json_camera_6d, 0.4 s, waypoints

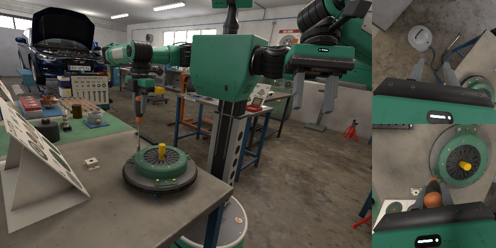R -181 -58 716, -9 94 33, 82 26 -50, 29. L 255 -39 370, -20 97 -16, -96 -16 22, 45. Base. Camera 445, 9 -94 -33
{"right": {"position": [-0.181, -0.058, 0.716], "rotation": [0.559, -0.230, 0.797, 0.824, 0.260, -0.503], "gripper": 0.029}, "left": {"position": [0.255, -0.039, 0.370], "rotation": [-0.185, -0.194, -0.963, -0.962, -0.164, 0.218], "gripper": 0.045}, "base": [0.000, 0.000, 0.000]}

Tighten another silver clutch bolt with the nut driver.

{"right": {"position": [-0.183, -0.055, 0.715], "rotation": [0.561, -0.229, 0.796, 0.823, 0.261, -0.505], "gripper": 0.000}, "left": {"position": [0.255, -0.039, 0.370], "rotation": [-0.185, -0.194, -0.963, -0.962, -0.164, 0.218], "gripper": 0.045}, "base": [0.000, 0.000, 0.000]}
